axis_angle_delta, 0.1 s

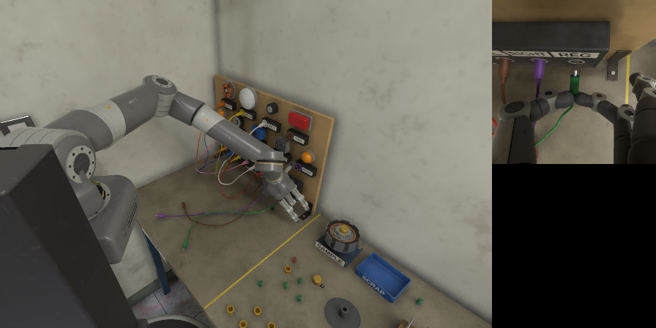R 409 -529 76, 34 -29 -90, -79 -61 -10, 0, tips 0 -13 158, 30 96 176, 0 10 161, -30 97 176. Base. Camera -367 -329 798, 82 -6 -58, -7 -100 0

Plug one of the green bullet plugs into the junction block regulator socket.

position: 0.4 -0.6 0.0; rotation: -0.49 -0.45 -0.75 0.7; thumb: 0.0 0.4 -0.3; index: 0.0 0.0 0.0; middle: 0.0 -0.4 -0.2; ring: 0.0 0.0 0.0
base: 0.0 0.0 0.0
